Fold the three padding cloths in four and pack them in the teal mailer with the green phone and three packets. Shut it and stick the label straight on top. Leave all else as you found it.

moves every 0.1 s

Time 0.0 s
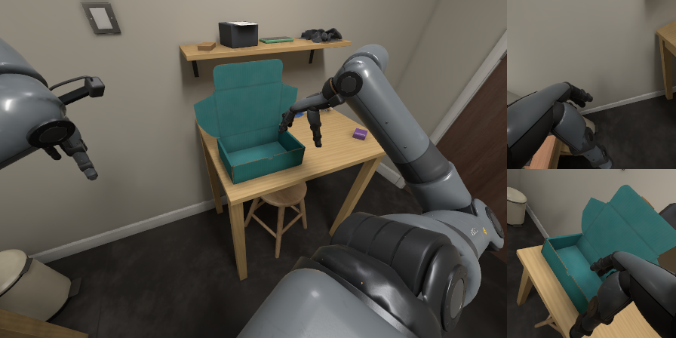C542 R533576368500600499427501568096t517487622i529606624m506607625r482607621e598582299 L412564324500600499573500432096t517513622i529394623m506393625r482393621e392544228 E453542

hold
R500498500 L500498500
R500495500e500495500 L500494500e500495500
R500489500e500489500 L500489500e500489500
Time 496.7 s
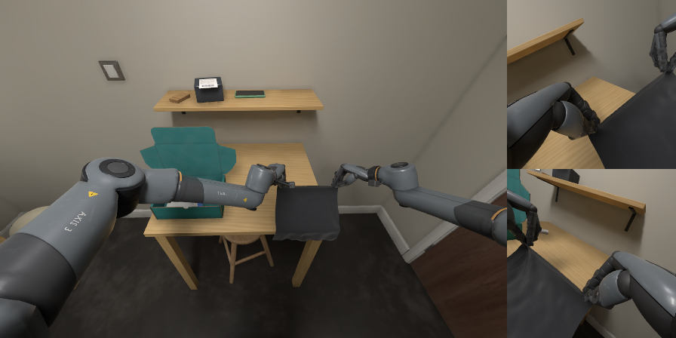C542 R582641379461592507468479593000t516540624i524549624m506552627r487548621e616568274 L528641379528595514478521405000t513459624i524451625m506449625r487453621e435567307 E500542

R500503508 L498503509
R501502508 L499502508
R500502507 L499502508
R500502507 L498502508
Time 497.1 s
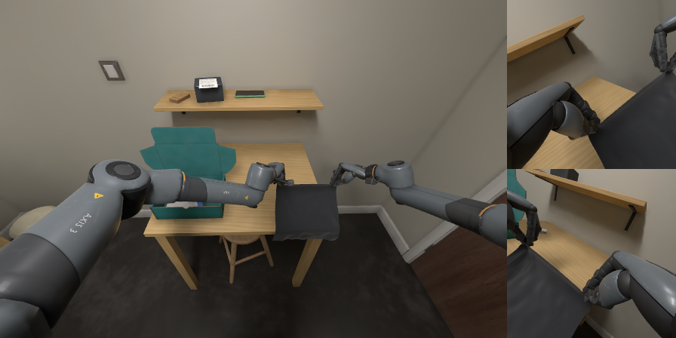C542 R582642382461592507468479593000t516540624i524549624m506552627r487548621e614570277 L528642382528595514478521405000t513459624i524451625m506449625r487453621e437568307 E500542

R500502506 L499501507
R501501505 L499501506
R501500503
hold
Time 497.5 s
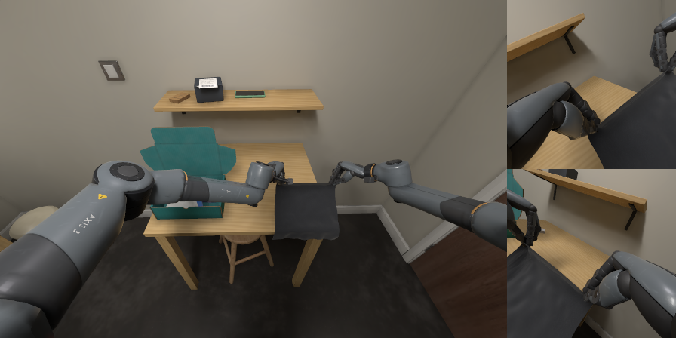C542 R582643385461592507468479593000t516540624i524549624m506552627r487548621e612571279 L528642384528595514478521405000t513459624i524451625m506449625r487453621e438569307 E500542

hold
hold
hold
hold
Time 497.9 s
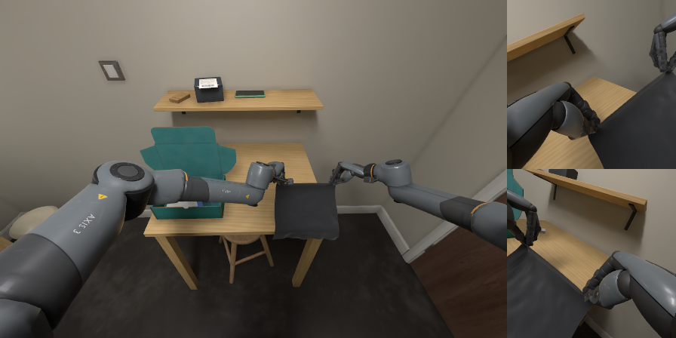C542 R582643385461592508468479593000t516540624i524549624m506552627r487548621e612571279 L528642384528595514478521405000t513459624i524451625m506449625r487453621e438569307 E500542

hold
hold
hold
hold
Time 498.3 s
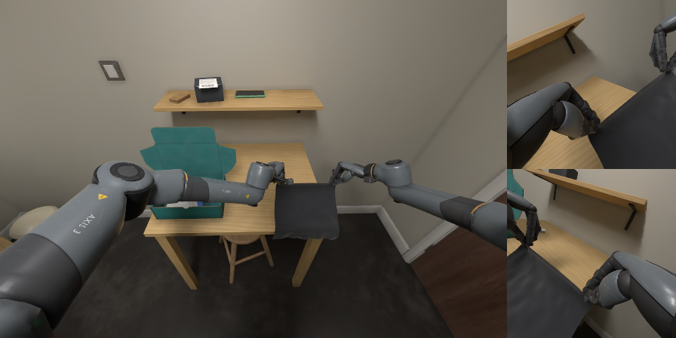C542 R582643385461592508468479593000t516540624i524549624m506552627r487548621e612571279 L528642384528595514478521405000t513459624i524451625m506449625r487453621e438569307 E500542

hold
hold
R500500502 L499500503
R501500504 L499500505
R502500505 L500500506e506496502
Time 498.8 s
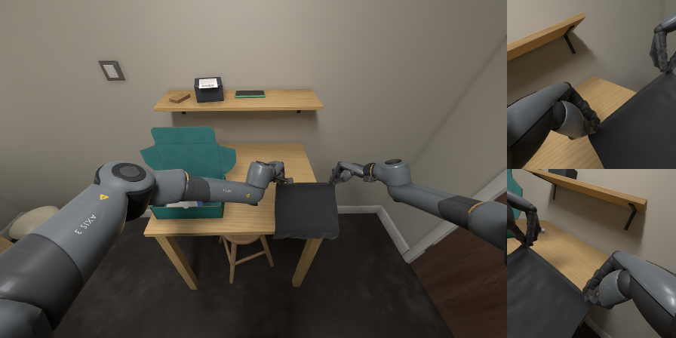C542 R582643386461592508468479593000t516540624i524549624m506552627r487548621e611571280 L528643385529595514478521405000t513459624i524451625m506449625r487453621e439569307 E500542

R502501506 L500500507e508496503
R502502507 L500501508e505500500
R501501507 L500500508
R501501507 L500501508
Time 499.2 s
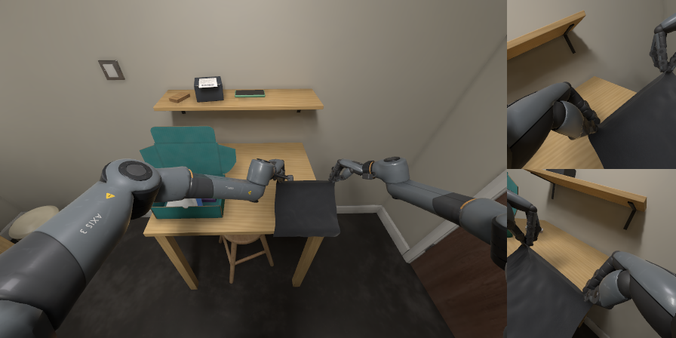C542 R583643389461592507468479593000t516540624i524549624m506552627r487548621e609572282 L529643388528595514478521405000t513459624i524451625m506449625r487453621e442568308 E500542

R502501507 L500500508
R502500506 L500500506
R501500505 L500500505
L499500503
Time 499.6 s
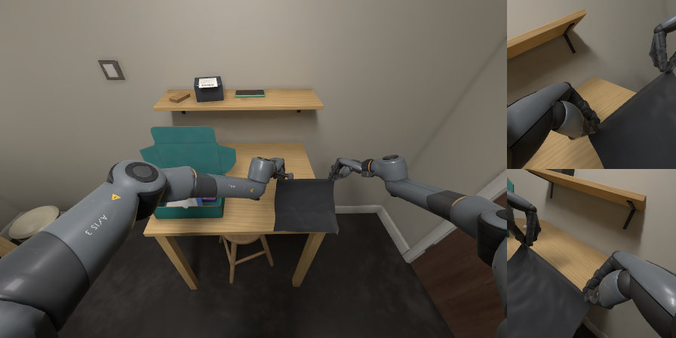C542 R583643392461592508468479593000t516540624i524549624m506552627r487548621e606574285 L529643390528595514478521405000t513459624i524451625m506449625r487453621e444569308 E500542

hold
hold
hold
R500497497 L499496498
R500493494 L499492496
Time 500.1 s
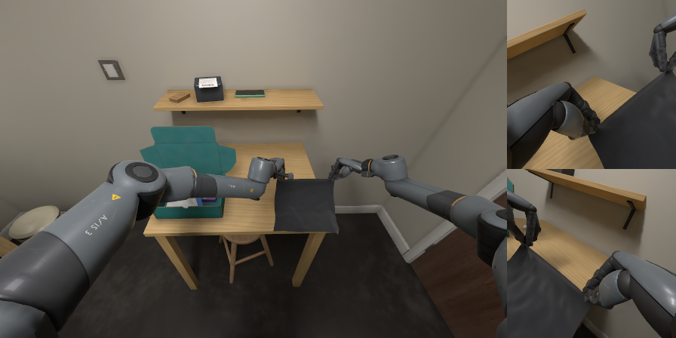C542 R583643391461592508468479593000t516540624i524549624m506552627r487548621e607573285 L529643390528595514478521405000t513459624i524451625m506449625r487453621e444568308 E500542

R501491493 L499490494
R501490492 L499490493
R501490492 L500490493
R501490492 L500490493
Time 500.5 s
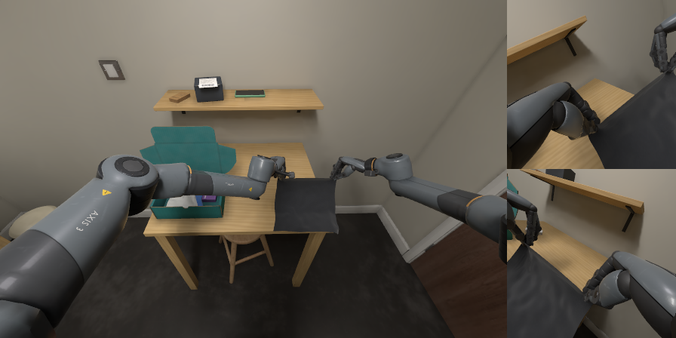C542 R583639388461592508468479593000t516540624i524549624m506552627r487548621e611570282 L529639387528595514478521405000t513459624i524451625m506449625r487453621e441566308 E500542

R501490492 L499490493
R501489491 L499490492
R501489490 L500490491
R501489490 L500490490e496488502
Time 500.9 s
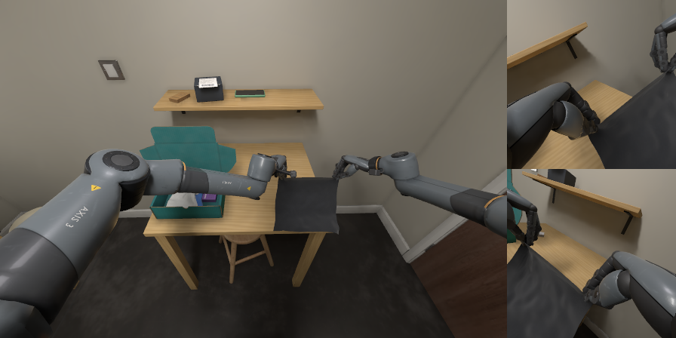C542 R583634385461592508468479593000t516540624i524549624m506552627r487548621e614565278 L529634384528595514478521405000t513459624i524451625m506449625r487453621e438563308 E500542

R501490490 L499489490e494487501
R501490490 L499489490
R501490489 L500490489
R501490488 L500490489
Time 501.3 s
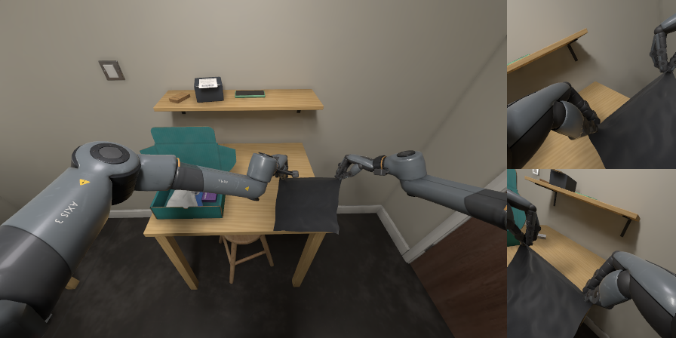C542 R584630380461592508468479593000t516540624i524549624m506552627r487548621e618562274 L529630379528595514478521405000t513459624i524451625m506449625r487453621e435559308 E500542

R501489487 L500490489
R501490487 L499490489
R500490487 L499490488
R500490486 L500490487
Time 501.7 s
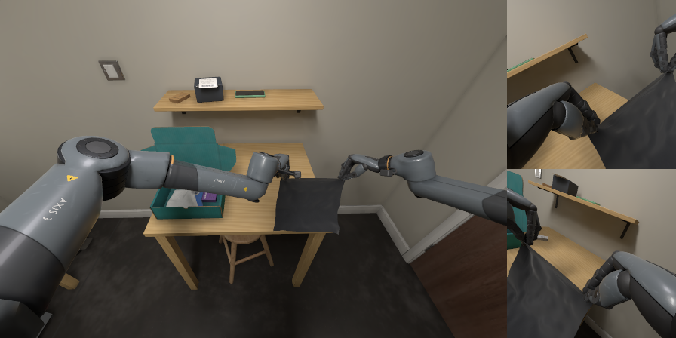C542 R584627376461592508468479593000t516540624i524549624m506552627r487548621e621557269 L529626375528595514478521405000t513459624i524451625m506449625r487453621e432556308 E500542

R501489486 L500490486
R501489485 L500490485
R500490485 L499490486e494489499
R500490484 L499491485
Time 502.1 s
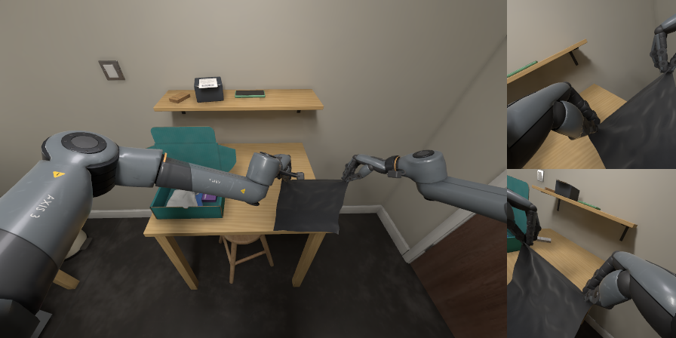C542 R584622369461592508469479593000t516540624i524549624m506552627r487548621e623553263 L530621368528595515478521405000t513459624i524451625m506449625r487453621e429552308 E500542

R501491484 L500491485
R501491483 L500491485
R500492483 L500492484
R500492483 L500493483
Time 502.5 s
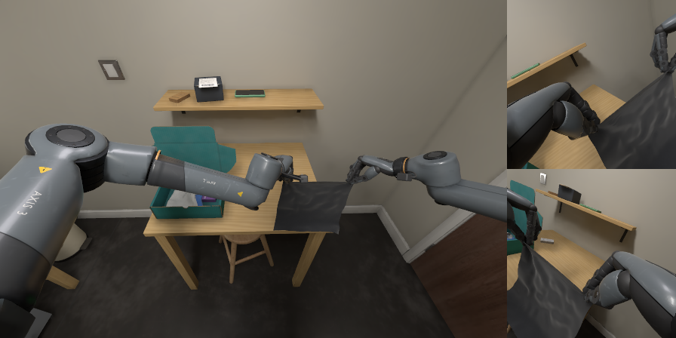C542 R584618362461592508469479593000t516540624i524549624m506552627r487548621e625548256 L530617361528595514478521405000t513459624i524451625m506449625r487453621e427549307 E500542

R500492482 L500493483
R501493482 L500493483e497491499
R501493482 L499493483
R500493481 L499494482
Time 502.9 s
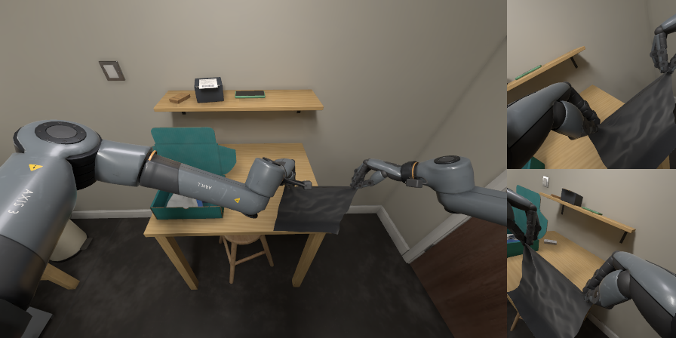C542 R584616355461592508469479593000t516540624i524549624m506552627r487548621e626544250 L530615354528595514478521405000t513459624i524451625m506449625r487453621e425548306 E500542

R500494481 L499495481
R500495481 L500495481
R501497480 L500496482
R501499480 L500498481e500498499
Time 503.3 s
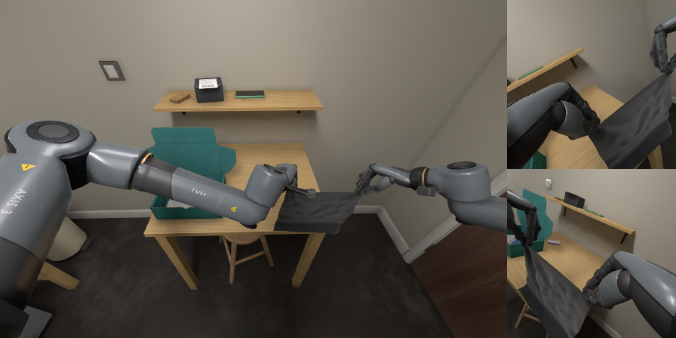C542 R584614348461592508469479593000t516540624i524549624m506552627r487548621e626538243 L530613347528595514478521405000t513459624i524451625m506449625r487453621e424547306 E500542

R500501479 L500501480e500498499
R500504479 L500504480e500501500
R500507484 L499507485
R500511492 L500511493
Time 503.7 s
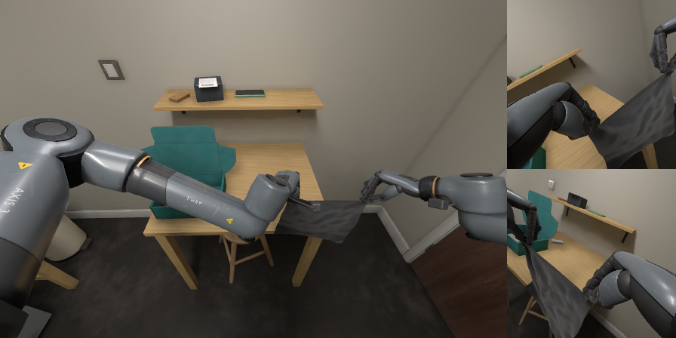C542 R584614339461592508469479593000t516540624i524549624m506552627r487548621e625533238 L530614338528595515478521405000t513459624i524451625m506449625r487453621e423547306 E500542

R500516499 L499517501
R501518505 L499519506
R501514509 L500514509
R500507511 L500507512
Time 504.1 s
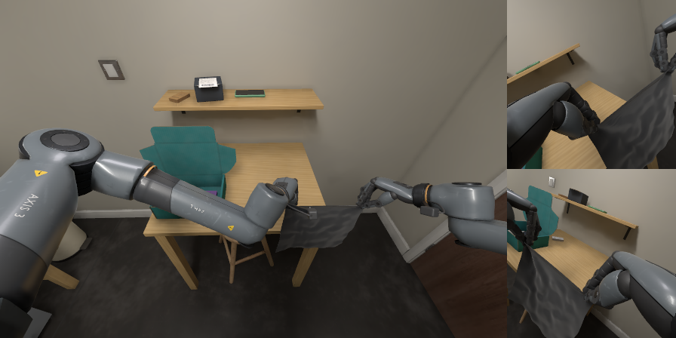C542 R584621340461592507469479593000t516540624i524549624m506552627r487548621e626537241 L530620339528595514478521405000t513459624i524451625m506449625r487453621e424551306 E500542

R500502515 L499503515e501499500
R500500519e502506507 L498502519e502497501
R500501521e501513514 L499502522
R500502522e500514516 L499502523
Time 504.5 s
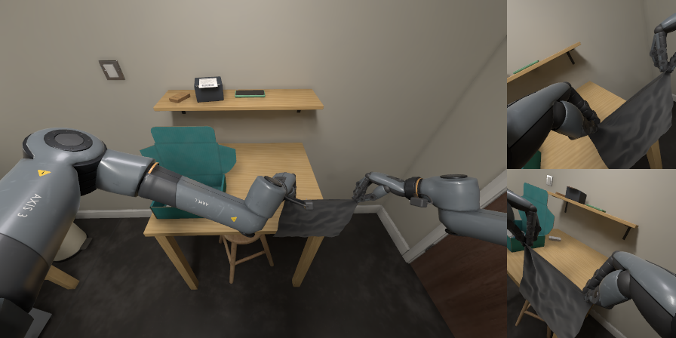C542 R584622348461592508468479593000t516540624i524549624m506552627r487548621e626542247 L530622347528595514478521405000t513459624i524451625m506449625r487453621e425551307 E500542

R501503520 L499502521
R500502519 L499503519
R500504517 L499505517
R500506516 L499507517
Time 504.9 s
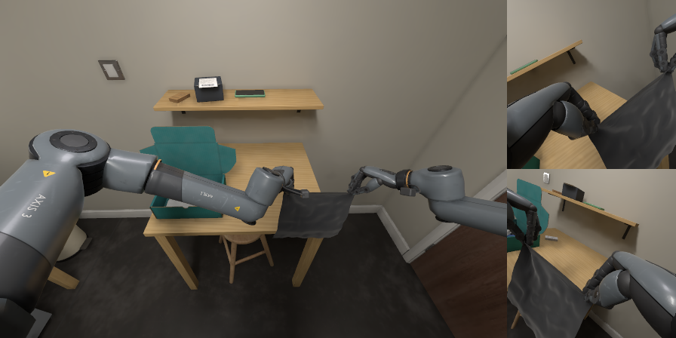C542 R584623356461592507468479593000t516540624i524549624m506552627r487548621e626547253 L530623355528595514478521405000t513459624i524451625m506449625r487453621e427552307 E500542

R500507516 L499508517
R500508516 L499508517
R500508515 L499508516e505504501
R500508514 L499509515e507504502
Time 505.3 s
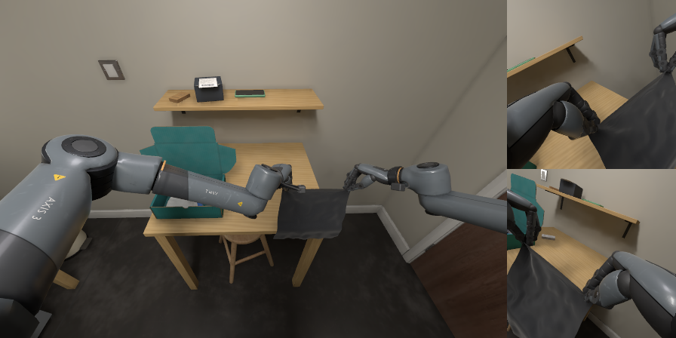C542 R584627363461592507468479593000t516540624i524549624m506552627r487548621e624552260 L530627362528595514478521405000t513459624i524451625m506449625r487453621e429555307 E500542

R500508513 L499509515
R501509513 L499509514
R501510513 L499510513
R500511512 L499511513
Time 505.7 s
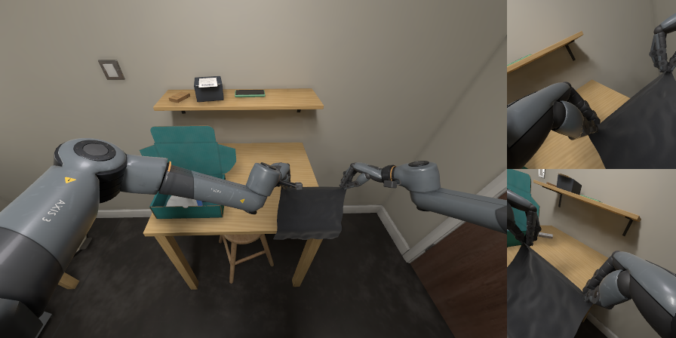C542 R584631369461592507468479593000t516540624i524549624m506552627r487548621e622556265 L529631368528595514478521405000t513459624i524451625m506449625r487453621e431557308 E500542

R500511511 L499511512
R500511510 L499511511
R500510510 L499511511
R501510510 L499510511
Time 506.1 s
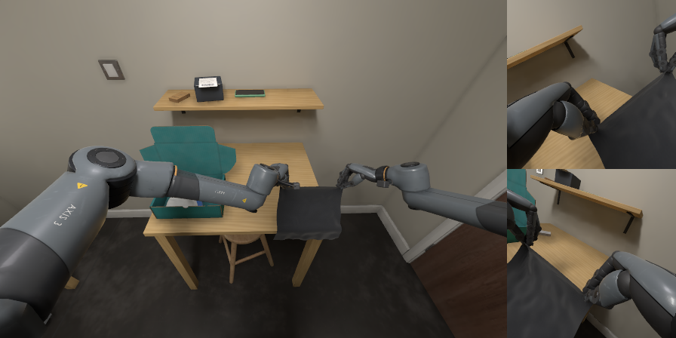C542 R584636374461592507468479593000t516540624i524549624m506552627r487548621e620560270 L530635373528595514478521405000t513459624i524451625m506449625r487453621e433561308 E500542

R500509510 L499509511
R500507510 L499508512e507503500
R500505511 L499506512
R500505511 L499505512
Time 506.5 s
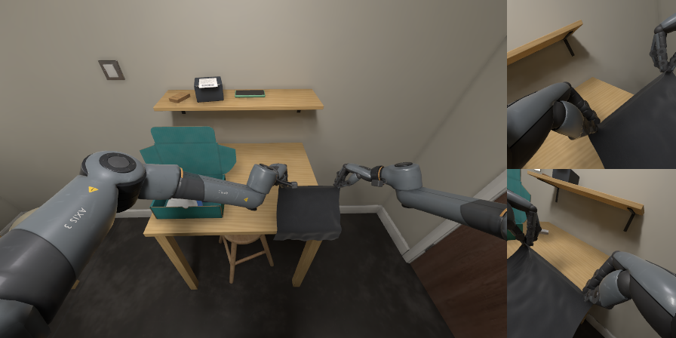C542 R584640378461592507468479593000t516540624i524549624m506552627r487548621e617565274 L529639377528595514478521405000t513459624i524451625m506449625r487453621e436564308 E500542

R500505510 L499505511
R500504511 L499504512
R500503511 L499504512
R500502511 L499503511
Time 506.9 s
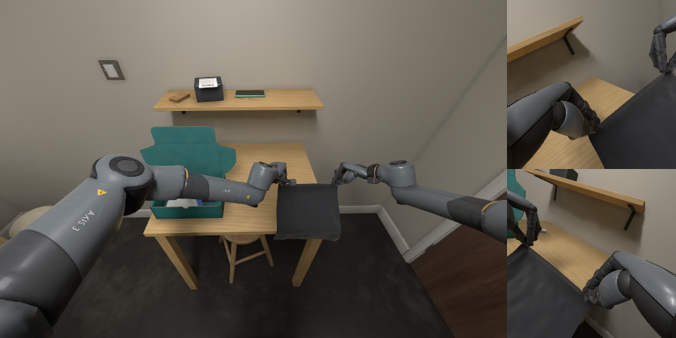C542 R583642383461592507468479593000t516540624i524549624m506552627r487548621e613567278 L529641382528595514478521405000t513459624i524451625m506449625r487453621e439566308 E500542

R500502510 L499502511
R500502509 L499502510
L499502506
R501500502
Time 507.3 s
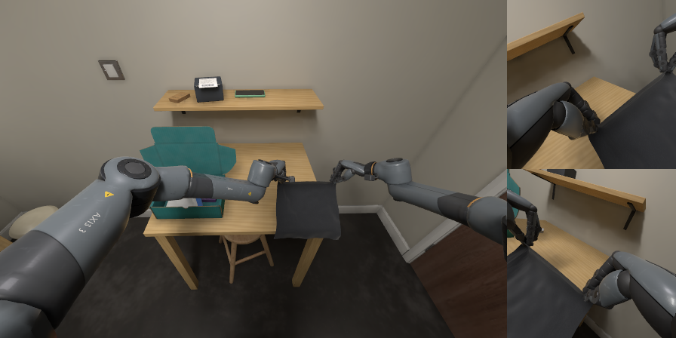C542 R583642387461592507468479593000t516540624i524549624m506552627r487548621e610569281 L529642386528595514478521405000t513459624i524451625m506449625r487453621e442567308 E500542

hold
hold
hold
hold
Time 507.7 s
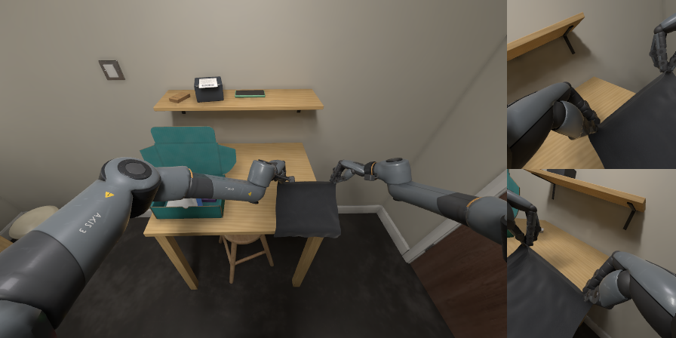C542 R583642387461592508468479593000t516540624i524549624m506552627r487548621e610569282 L529642386528595514478521405000t513459624i524451625m506449625r487453621e442567308 E500542

R500503501 L499502502
R500505502 L499505503
R501505501 L499505501
R501503499 L499503499
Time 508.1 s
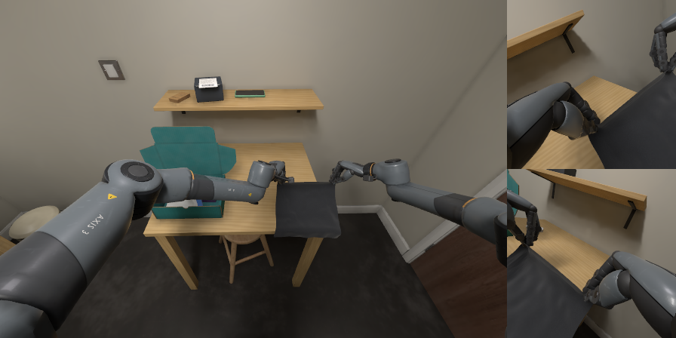C542 R583644388461592508468479593000t516540624i524549624m506552627r487548621e609571283 L529644387528595514478521405000t513459624i524451625m506449625r487453621e442569308 E500542

R500501494501500500500 L499501495501500500500
R501500491502500500500 L499501492502500500500
R501500488502500501500 L499500488502500500500
R500500486 L499500486502500500500e490500499
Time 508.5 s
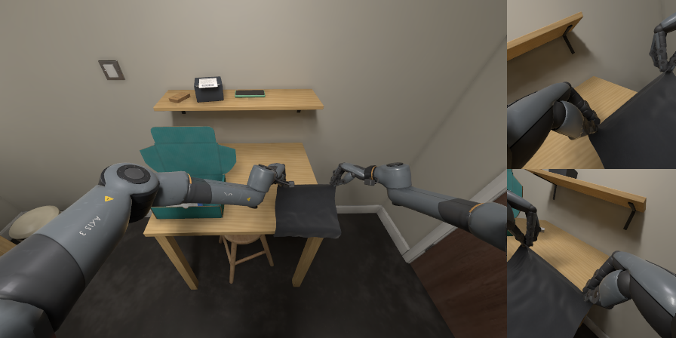C542 R583645384461591509468477592000t516540624i524549624m506552627r487548621e612571279 L529645383528595516478523405000t513459624i524451625m506449625r487453621e440570307 E500542

R501500485502500500500 L498500487e490499499
R500499486502500500500 L499499487501500499500e491501499
R501497486 L499498487502500499500e490501498
R501496486501500501500 L498497486
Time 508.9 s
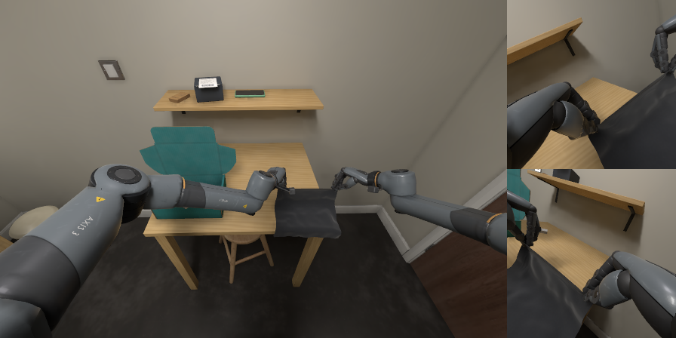C542 R583644378460591511469475592000t516540624i524549624m506552627r487548621e616570273 L529644378529594519478526406000t513459624i524451625m506449625r487453621e436570306 E500542

R500496485502500501500 L498496486501500500500
R500496485 L499496486502500500500
R501497485502500500500 L499497485
R501499484 L499499485501500499500
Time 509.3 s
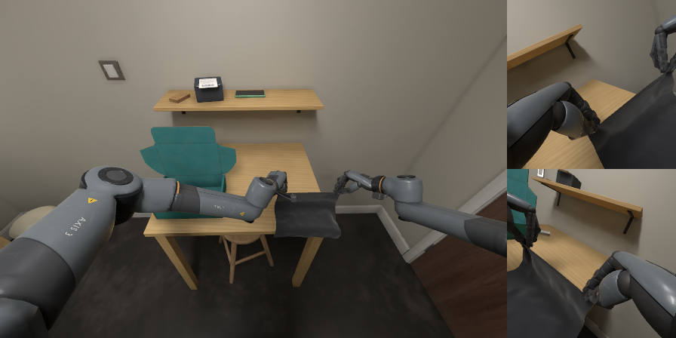C542 R583643372459590514469472591000t516540624i524549624m506552627r487548621e620569267 L529643371529593521478528406000t513459624i524451625m506449625r487453621e432571306 E500542

R501501484501500501500 L499501485501500499500
R501502484502500501500 L499503484502500500500
R501504484 L499504484e494503498
R501505483501500500500 L498505484501500500500e495503498
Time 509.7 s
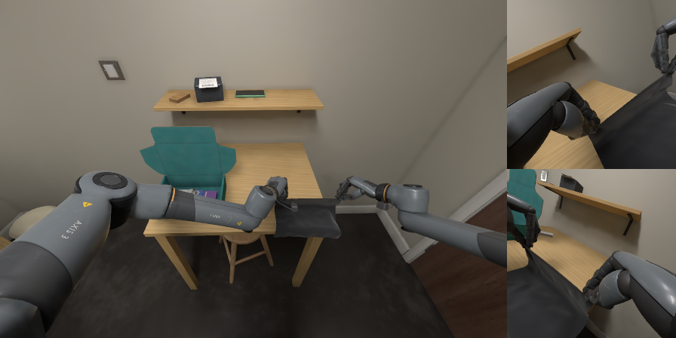C542 R583644365459590516469470590000t516540624i524549624m506552627r487548621e623569260 L529644365530593523479530407000t513459624i524451625m506449625r487453621e429573305 E500542

R501505484501500500500 L498506485e494504497
R500505485502500501500 L499507485501500499500e496506497
R501506485502500501500 L499508486502500500500
R501508486 L499508486502501500500
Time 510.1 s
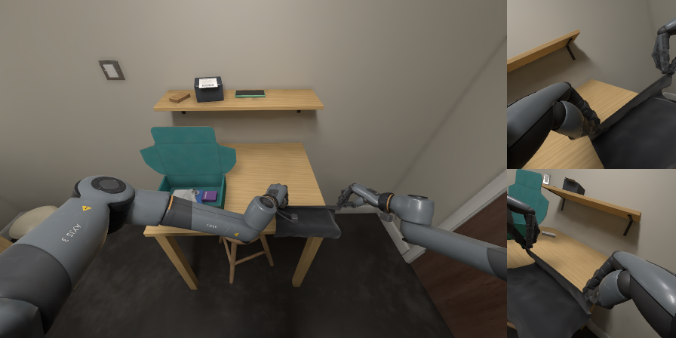C542 R583647359458589518470468590000t516540624i524549624m506552627r487548621e625571254 L529646358531592525479532408000t513459624i524451625m506449625r487453621e428575304 E500542

R501509487501500500500 L499510487
R501510488502500500500 L498511488502500500500
R500511488502500500500 L498511488
R501511489502500501500 L498511489501500500500
